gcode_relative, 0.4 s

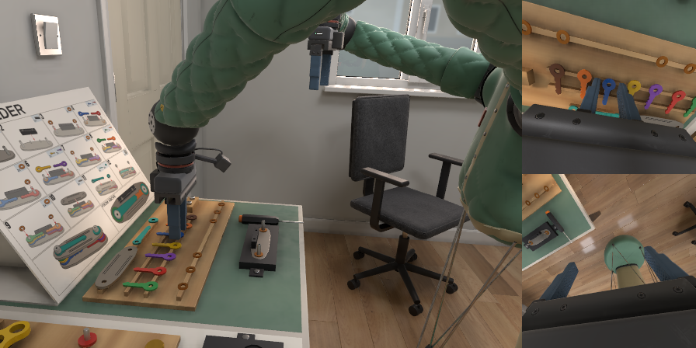R 537 84 1114, 0 0 -100, 0 -100 0, 110. L 719 430 852, 0 0 -100, -26 96 0, 29. Base. Camera 359 993 1190, 31 -89 -32, -94 -34 4

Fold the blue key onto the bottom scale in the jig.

T2 G91 G1 X0.3 Y0.1 Z-3.0 A0.0 B0.0 C0.0 S0.0
